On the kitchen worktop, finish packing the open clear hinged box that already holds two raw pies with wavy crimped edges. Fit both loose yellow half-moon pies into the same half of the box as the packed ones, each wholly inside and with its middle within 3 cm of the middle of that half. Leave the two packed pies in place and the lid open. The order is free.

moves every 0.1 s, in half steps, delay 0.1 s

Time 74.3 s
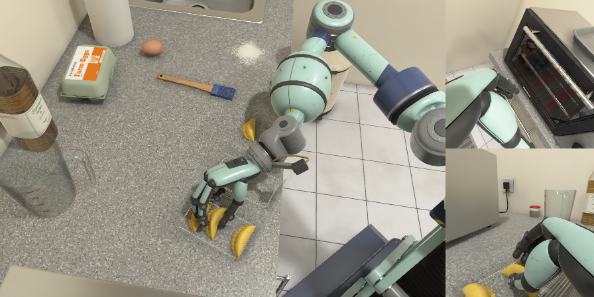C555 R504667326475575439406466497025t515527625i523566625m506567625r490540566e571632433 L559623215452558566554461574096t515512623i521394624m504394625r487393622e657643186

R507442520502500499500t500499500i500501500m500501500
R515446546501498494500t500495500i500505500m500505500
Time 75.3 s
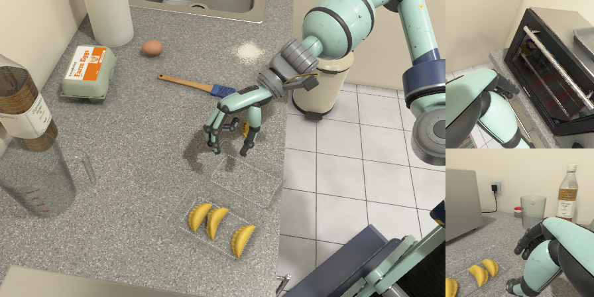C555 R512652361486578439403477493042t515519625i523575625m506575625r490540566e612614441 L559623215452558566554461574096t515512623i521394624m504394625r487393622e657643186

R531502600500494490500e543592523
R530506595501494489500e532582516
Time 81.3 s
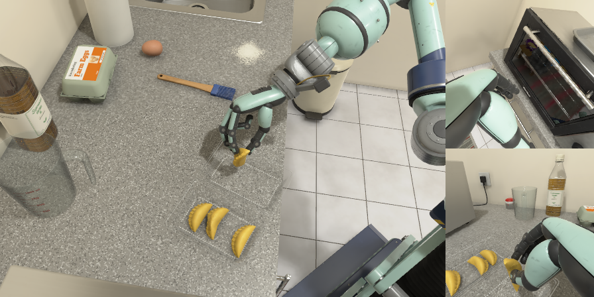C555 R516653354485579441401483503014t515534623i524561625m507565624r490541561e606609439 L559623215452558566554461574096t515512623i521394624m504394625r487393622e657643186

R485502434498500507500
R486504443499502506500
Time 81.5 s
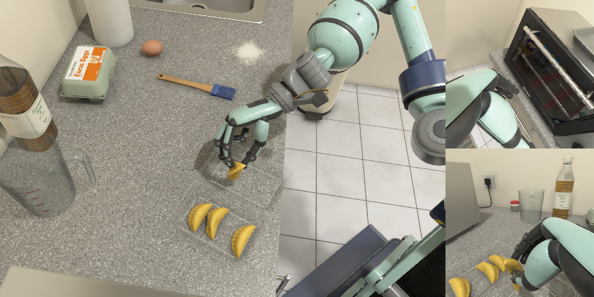C555 R514653347483578440402481503014t515534623i524561625m507565624r490541561e596615439 L559623215452558566554461574096t515512623i521394624m504394625r487393622e657643186

R489506450
R493508458500500503500
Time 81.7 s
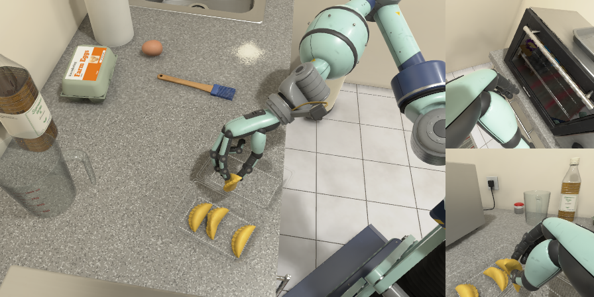C555 R512654341481578441402479504014t515534623i524561625m507565624r490541561e589619438 L559623215452558566554461574096t515512623i521394624m504394625r487393622e657643186

R494508469
R498506484500500503500
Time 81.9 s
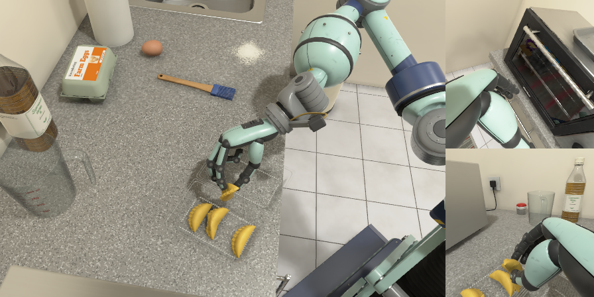C555 R511655337481578440402478504014t515534623i524561625m507565624r490541561e584621437 L559623215452558566554461574096t515512623i521394624m504394625r487393622e657643186

hold
hold
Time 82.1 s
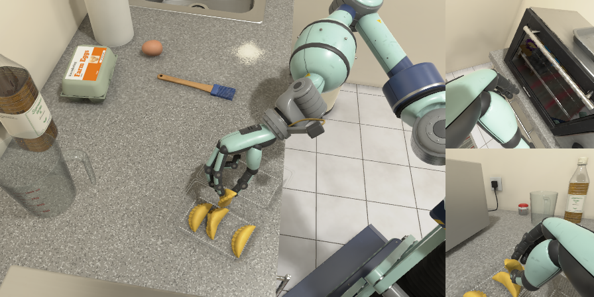C555 R510655335480578440403478504014t515534623i524561625m507565624r490541561e583622437 L559623215452558566554461574096t515512623i521394624m504394625r487393622e657643186

hold
hold
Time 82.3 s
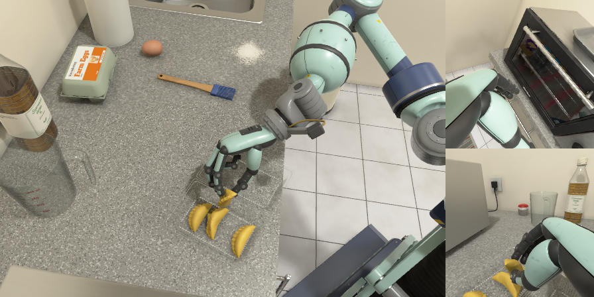C555 R510655336480578440403478504014t515534623i524561625m507565624r490541561e583622437 L559623215452558566554461574096t515512623i521394624m504394625r487393622e657643186

R506500488499504496500
R511500479498508494500
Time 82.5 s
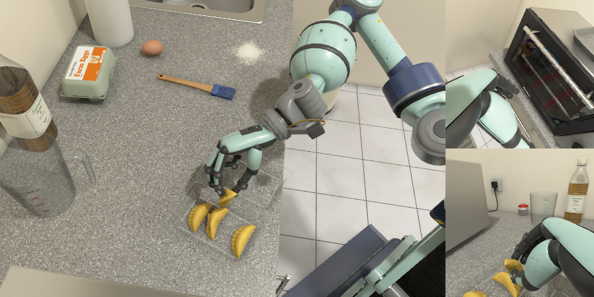C555 R510655336480578440403478504014t515534623i524561625m507565624r490541561e583622437 L559623215452558566554461574096t515512623i521394624m504394625r487393622e657643186

R512510476498510494500
R508520481500512493500
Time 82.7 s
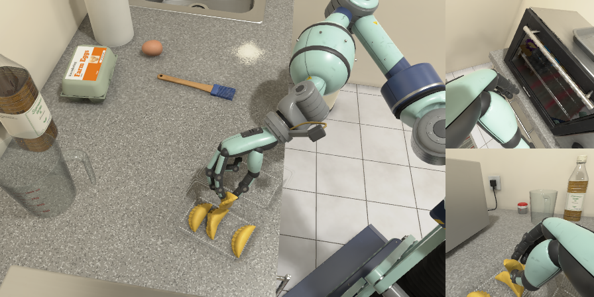C555 R511655333480578440402480507014t515534623i524561625m507565624r490541561e580623436 L559623215452558566554461574096t515512623i521394624m504394625r487393622e657643186

R507528487500510493500
R507532492498508494500
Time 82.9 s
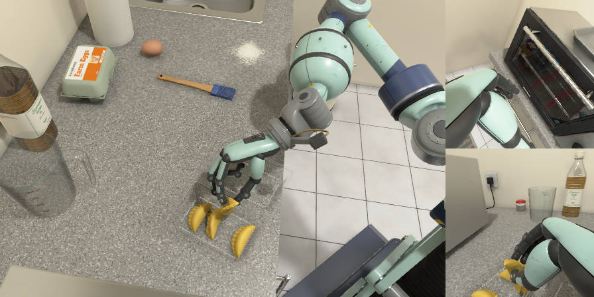C555 R512658331479578441402484512014t515534623i524560625m507565624r490541561e575626434 L559623215452558566554461574096t515512623i521394624m504394625r487393622e657643186

R505530496
R503522498500504497500
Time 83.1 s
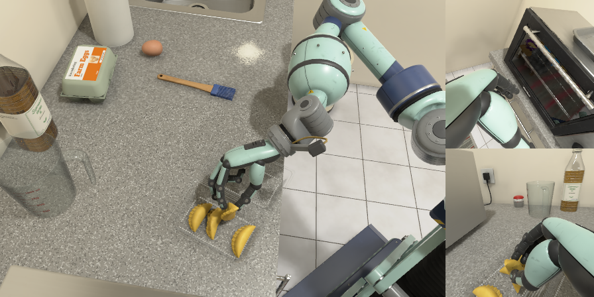C555 R512662331480578441402486515014t515534623i524560625m507565624r490541561e574627433 L559623215452558566554461574096t515512623i521394624m504394625r487393622e657643186

R500510493512508493500
R496504488524512489500
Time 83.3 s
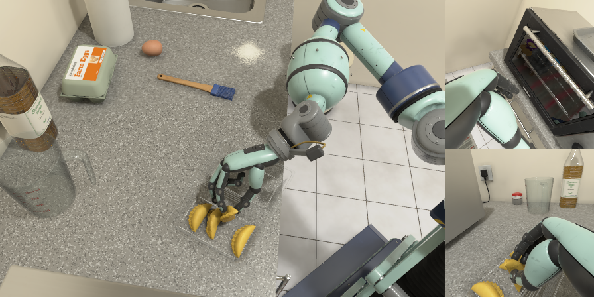C555 R512663331479579442402486516014t515534623i524560625m507565624r490541561e571629432 L559623215452558566554461574096t515512623i521394624m504394625r487393622e657643186

R495502484531514488500
R495504484533514487500
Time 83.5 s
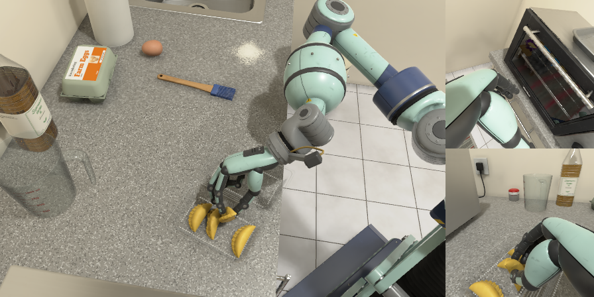C555 R511664330481585452403489520014t515534623i524560625m507565624r490541561e562636426 L559623215452558566554461574096t515512623i521394624m504394625r487393622e657643186

R495502484534514489500
R497502482534512489500
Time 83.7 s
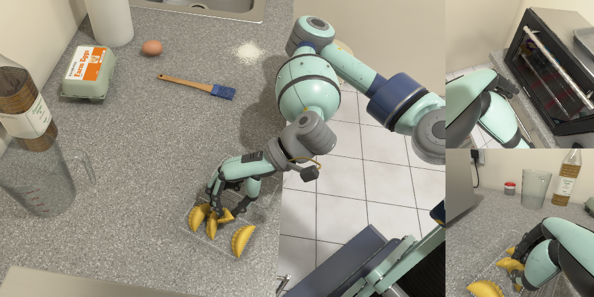C555 R511664329483592463403492523014t515534623i524560625m507565624r490541561e552644417 L559623215452558566554461574096t515512623i521394624m504394625r487393622e657643186

R497504482536512490500
R497506482534512492500e447518417
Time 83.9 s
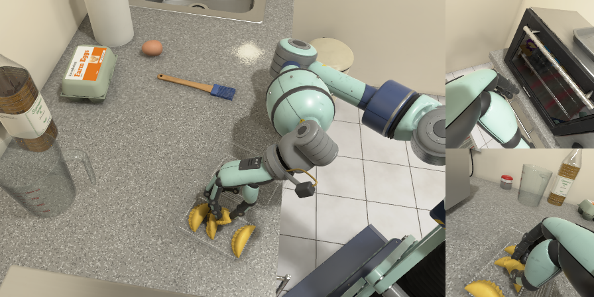C555 R510665328485595473404492525014t515534623i524560625m507565624r490541561e548647412 L559623215452558566554461574096t515512623i521394624m504394625r487393622e657643186

R501506484528510494500e465478448
R503502490520508497500e482446473
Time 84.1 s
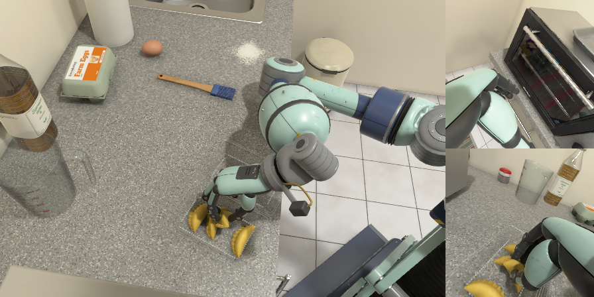C555 R510665326488598485404492528014t515534623i524560625m507565624r490541561e542650403 L559623215452558566554461574096t515512623i521394624m504394625r487393622e657643186

R502504493516506498500e490436487 Le485496504
R501504494516508498500e495436486
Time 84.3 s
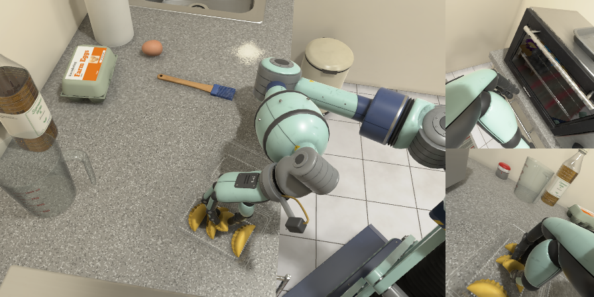C555 R510665325489599496405491531014t515534623i524560625m507565624r490541561e539641398 L559623215452558566554461574096t515512623i521394624m504394625r487393622e657643186

R501506494519508498500e494436482
R500504493520508500500e493440475
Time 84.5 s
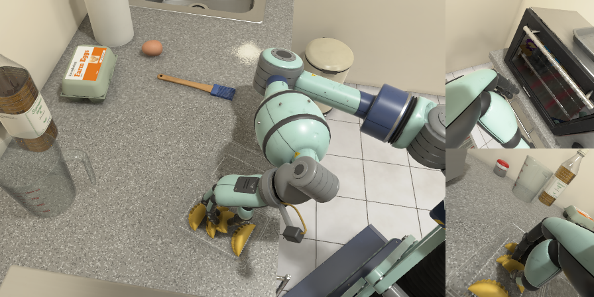C555 R510666325489599502406489533014t515534623i524560625m507565624r490541561e538633395 L559623215452558566554461574096t515512623i521394624m504394625r487393622e657642186

hold
Re502488499
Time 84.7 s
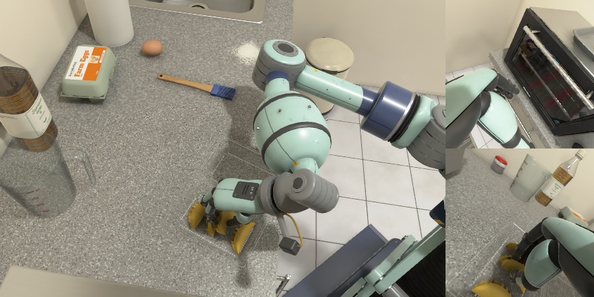C555 R509666325489599509407487535014t515534623i524560625m507565624r490541561e537629393 L559623215452558566554461574096t515512623i521394624m504394625r487393622e657643186

hold
R506500501500500500500
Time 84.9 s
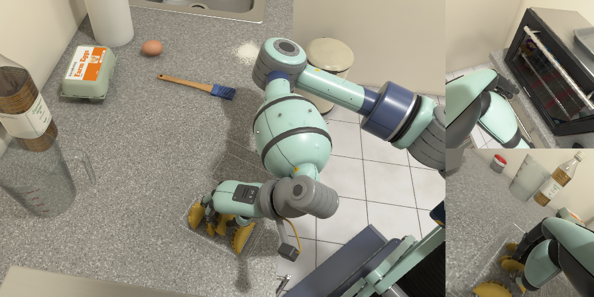C555 R509666325489599510407487535014t515534623i524560625m507565624r490541561e538628393 L559623215452558566554461574096t515512623i521394624m504394625r487393622e657643186

hold
R503500498
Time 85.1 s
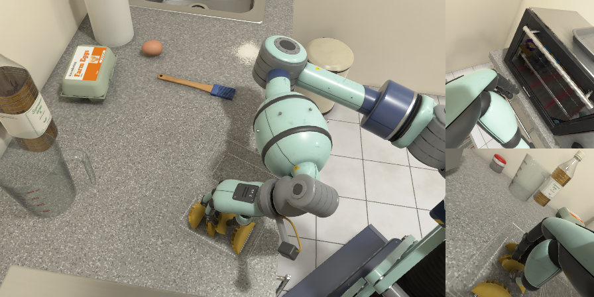C555 R510666325490599510407487535014t515534623i524560625m507565624r490541561e538628393 L559623215452558566554461574096t515512623i521394624m504394625r487393622e657643186

hold
Rt500497501i500503500m500502500r500500501
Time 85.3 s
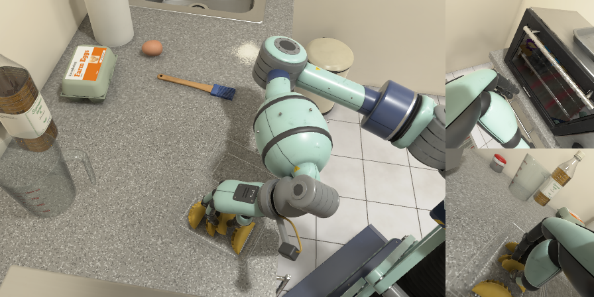C555 R510666325490599510407487535014t515534623i524560625m507565624r490541561e537628393 L559623215452558566554461574096t515512623i521394624m504394625r487393622e657643186

Rt500490501i500509500m500506500r500499504
Rt500487501i500512500m500507501r500499505
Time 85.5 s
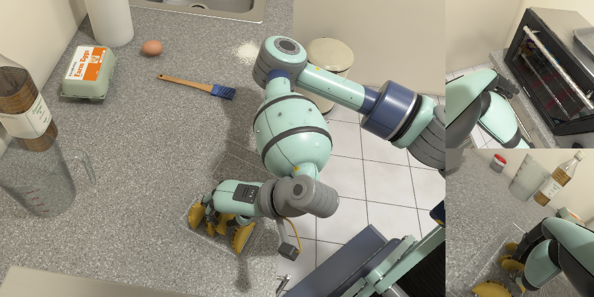C555 R509666325490599510407487535017t515533623i524562625m507567624r490541561e537628393 L559623215452558566554461574096t515512623i521394624m504394625r487393622e657643186

Rm500506501
Rr500500502
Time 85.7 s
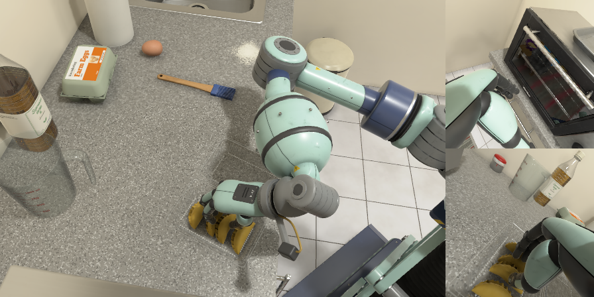C555 R509666325490599510407487535032t515524624i524570625m507572625r490540565e537628393 L559623215452558566554461574096t515512623i521394624m504394625r487393622e657643186

Rt500498500
hold
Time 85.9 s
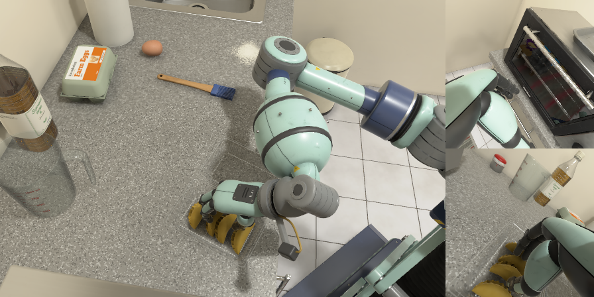C555 R509666325490599510407487535037t515521624i524573625m507573625r490540566e537628393 L559623215452558566554461574096t515512623i521394624m504394625r487393622e657643186

hold
hold
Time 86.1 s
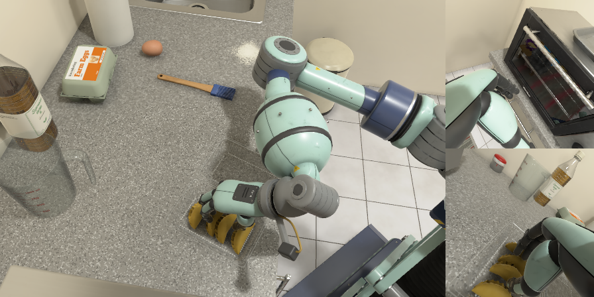C555 R509666325490599510407487535038t515521624i524573625m507574625r490540566e537628393 L559623215452558566554461574096t515512623i521394624m504394625r487393622e657643186

R503486500
R504470502e506484508
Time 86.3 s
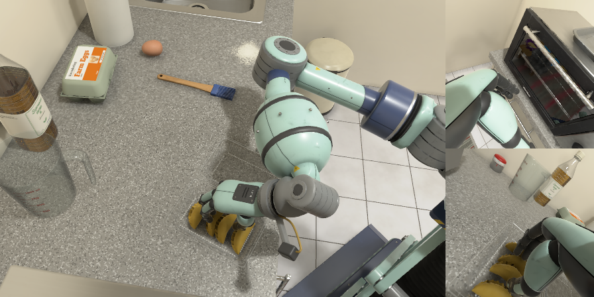C555 R509666325490599510407487535038t515521624i524573625m507574625r490540566e538628393 L559623215452558566554461574096t515512623i521394624m504394625r487393622e657643186

R506456505494496502500e513482520
R509450511487490503500t500498500i500502500m500501500
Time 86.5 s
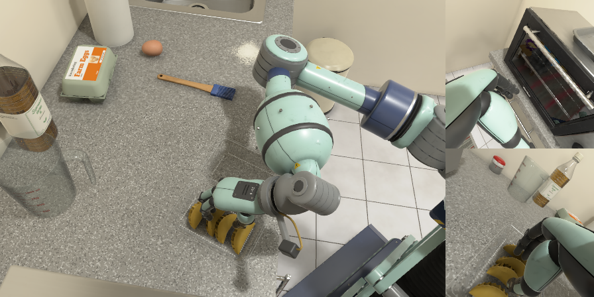C555 R510662325489599509407487535038t515521624i524573625m507574625r490540566e539625394 L559623215452558566554461574096t515512623i521394624m504394625r487393622e657643186

R509450518480484500500t500494500i500506500m500505500
R508456524476480501500t500491500i500509500m500508500
